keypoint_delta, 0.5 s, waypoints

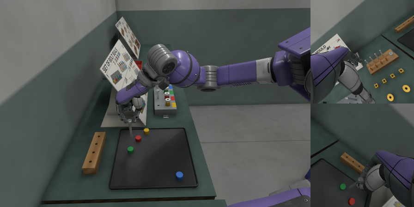R -88 379 495, -1 100 0, -100 -1 -8, 2, tips 15 35 124, 15 61 125, 7 44 64, -10 41 57. L 98 284 89, 0 100 0, 100 0 1, 96, tips 15 12 123, 21 -106 124, 4 -106 125, -13 -107 122. Base. Camera 516, -1 54 84, 100 1 0

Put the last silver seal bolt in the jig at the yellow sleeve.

R579502583498499498507500499t501510497i502491497m500500499r500500500 L500500500500500500500500500 B500500500
